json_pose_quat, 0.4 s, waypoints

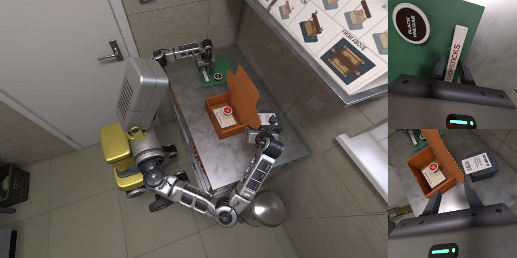R 531 -184 208, 32 63 -71, 89 -45 0, 56. L 549 393 28, 1 4 -100, -98 17 0, 34. Base. Camera 129 -431 933, 18 43 -88, 93 -38 0
{"right": {"position": [0.531, -0.184, 0.208], "rotation": [0.201, -0.787, -0.484, -0.325], "gripper": 0.056}, "left": {"position": [0.549, 0.393, 0.028], "rotation": [0.015, -0.643, 0.766, 0.013], "gripper": 0.034}, "base": [0.000, 0.000, 0.000]}

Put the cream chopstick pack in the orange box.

{"left": {"position": [0.549, 0.394, 0.031], "gripper": 0.000}}
